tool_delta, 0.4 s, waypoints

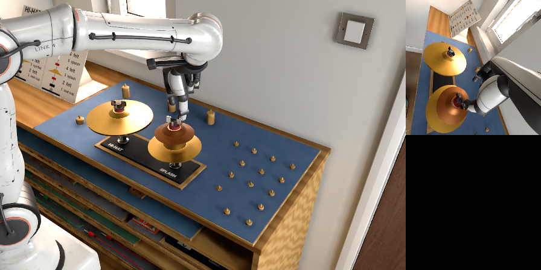R -62 554 918, 0 100 2, -35 -2 94, 40, tips 20 25 177, 21 113 178, 8 61 105, -14 57 94, -30 55 84. Base. Camera 752, 1 58 82, 100 -2 0

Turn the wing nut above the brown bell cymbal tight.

R537487500500500491507t499493500i500500500m500500500r500500500l500500500 B500500500
